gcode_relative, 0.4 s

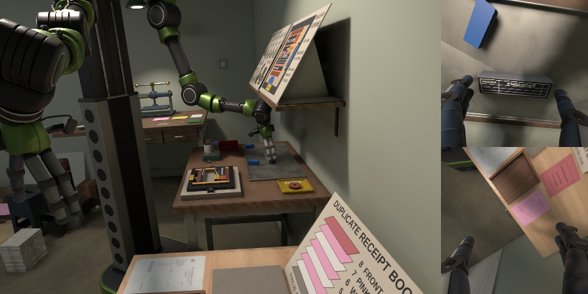R 529 -682 273, 0 0 -100, 100 0 0, 126, tips 0 -75 146, 12 74 147, -12 74 147. L 537 326 39, 14 8 -99, -51 86 -1, 126, tips 0 75 146, 12 -74 146, -12 -74 146. Base. Camera 1013 -891 473, -50 82 -29, 86 50 -7

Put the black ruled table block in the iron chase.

T1 G91 G1 X0.3 Y-0.1 Z-0.2
T2 G91 G1 X0.3 Y-0.2 Z-3.9 A-3.3 B5.5 C-0.2 S126.1
